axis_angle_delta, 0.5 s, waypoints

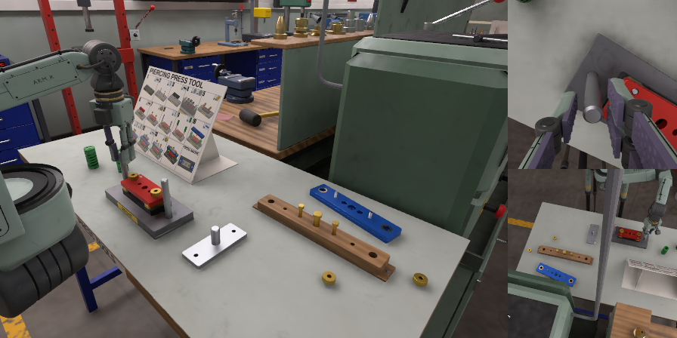R 512 334 119, 0 0 -100, 50 -87 0, 28. Base. Camera 198 -429 485, 65 60 -47, 68 -73 2

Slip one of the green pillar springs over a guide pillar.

position: -0.1 6.6 4.4; rotation: 0.04 0.02 1.00 8.6; gripper: 5.0
